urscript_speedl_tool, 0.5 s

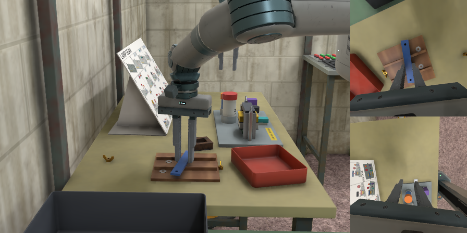R 199 286 1589, 0 100 0, 96 0 -27, 39. L 23 423 1028, 0 100 0, -96 0 27, 23. Base. Camera 454, 0 29 96, 100 0 0

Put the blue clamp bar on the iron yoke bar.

speedl(in_tool([0.000, 0.000, 0.000, 0.00, 0.00, 0.00]), a=5) # right
rq_move(176) # right
speedl(in_tool([-0.034, -0.015, -0.047, 0.01, 0.00, -0.03]), a=5) # left
rq_move(218) # left
set_base([0.000, 0.000, 0.000])
